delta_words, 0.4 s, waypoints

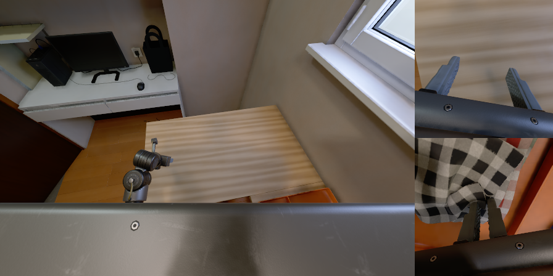R 540 793 -14, 0 100 0, -79 0 -61, 13. L -234 698 301, 3 91 42, 98 5 -17, 70. Base. Head 0 58. Camera 844, 0 85 53, 100 0 0

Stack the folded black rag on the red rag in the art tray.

R right 1 away 1 close 3 L right 0 B500500500
